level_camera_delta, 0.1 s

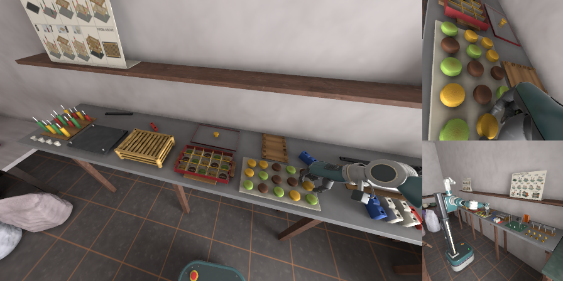R 378 516 261, 0 100 -1, -61 1 79, 21, tips 15 22 124, 15 72 126, 6 44 75, -10 40 66, -22 39 60. Base. Head 9 46. Camera 542, 0 72 70, 100 0 0

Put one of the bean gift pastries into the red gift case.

R500500500500500500483t500506499i500493499m500500497r500500497l501500498 B500500500
